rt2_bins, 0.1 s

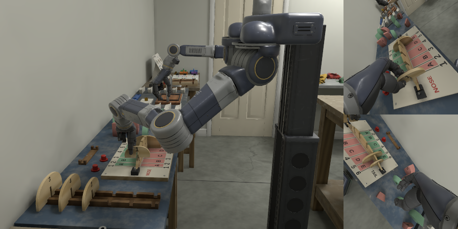R 414 -458 202, -24 -8 -97, 91 33 -26, 27, tips 15 26 125, 23 68 126, 7 68 126, -10 40 66, -21 39 60. L 499 -15 80, -1 1 -100, -13 99 1, 4, tips 15 -36 124, 24 -55 125, 6 -56 125, -10 -42 56, -22 -41 52. Base. Camera 238 1115 553, 8 -96 -27, -100 -9 -1

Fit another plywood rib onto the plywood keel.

0 128 128 128 128 128 128 184 128 128 128 128 128 128 128 128 128 128 128 128 128 128 128 129 124 128 128 129 121 255 128 128 128 128 128 128 128 128 128 128 128 128 128 128 128 128 128 128
